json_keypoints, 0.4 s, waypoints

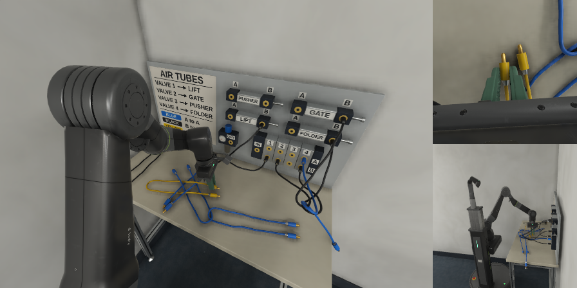R 109 -514 834, -17 -3 -99, -20 98 0, 13. Base. Head -63 37. Camera -131 -81 1417, 36 -71 -60, -89 -45 0
{"arm": {"points": [129.5, -510.9, 952.4, 112.4, -530.7, 834.1, 105.9, -498.3, 834.3]}, "base": [0.0, 0.0, 0.000], "head": [-1.101, 0.648]}

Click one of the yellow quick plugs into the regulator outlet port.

{"arm": {"points": [152.7, -504.3, 1054.1, 135.1, -530.1, 937.8, 122.8, -513.8, 937.9]}, "base": [0.0, 0.1, 0.000], "head": [-1.098, 0.648]}
